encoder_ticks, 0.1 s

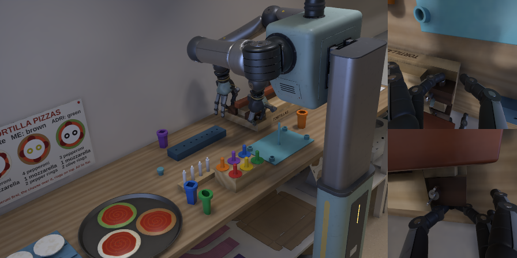R joints 91 8 -126 62 -69 11 57, 612 -169 72, -2 -21 -98, 0 98 -21, 8, tips 0 -15 145, 23 80 144, 0 11 146, -23 80 144. L joints 86 -5 -117 97 -51 -23 99, 418 -148 62, 21 -26 -94, 1 97 -26, 28, tips 0 23 145, 23 -101 131, 0 -22 146, -23 -102 129. Torso joints 869. Base. Camera -702 1170 949, 68 -56 -47, -67 -74 -8
3082,2140,612,2758,1266,2173,2692,8,0,-15,145,23,80,144,0,11,146,-23,80,144,3025,1991,714,3156,1470,1791,3177,28,0,23,145,23,-101,131,0,-22,146,-23,-102,129,869,0,0,2048

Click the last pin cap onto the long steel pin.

3081,2141,612,2760,1266,2173,2693,0,0,-8,143,23,78,145,0,1,142,-23,78,145,3025,1991,714,3156,1470,1791,3177,28,0,24,145,23,-103,129,0,-22,146,-23,-103,129,869,0,0,2048
